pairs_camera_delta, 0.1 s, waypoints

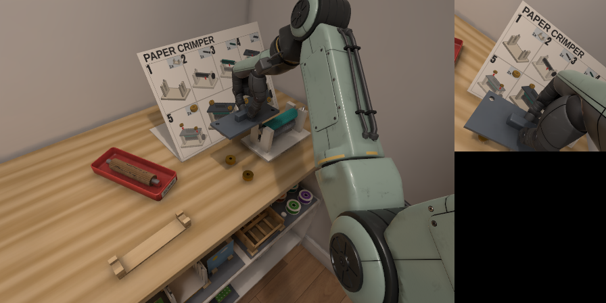R 49 -104 606, -3 72 69, -58 -58 58, 2, tips 20 41 148, 22 71 150, 8 54 76, -13 52 67. Base. Camera 513, 2 -72 -69

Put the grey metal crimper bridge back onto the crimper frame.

position x=+76 y=-42 z=+41 rotation rx=+0.3 ry=+0.6 rz=-0.3 grip=-2 thumb thumb_x=+2 thumb_y=+17 thumb_z=-6 index index_x=+2 index_y=-17 index_z=-7 middle middle_x=+0 middle_y=-2 middle_z=+1 ring ring_x=+0 ring_y=+0 ring_z=+0 | base forward=+0 left=+0 turn_left=+0.0
